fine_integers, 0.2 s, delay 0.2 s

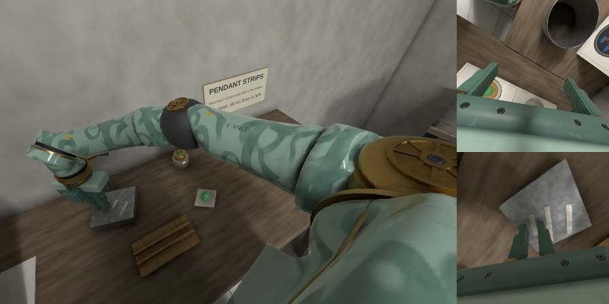R 602 -61 39, -1 1 -100, -81 -59 0, 16. L 314 381 203, 1 0 -100, -5 100 0, 110. Base. Head -50 44. Camera 137 -62 532, 47 -55 -69, -76 -65 0
60205,-6103,3877,-27938,14285,156,1598,31422,38057,20301,-784,31297,-4,11000,0,0,0,-8671,7677

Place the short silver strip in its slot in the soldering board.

60143,-6176,3271,-27966,14299,19,1598,31408,38047,20313,-783,31295,-1,11000,-7,-9,-1,-8663,7678
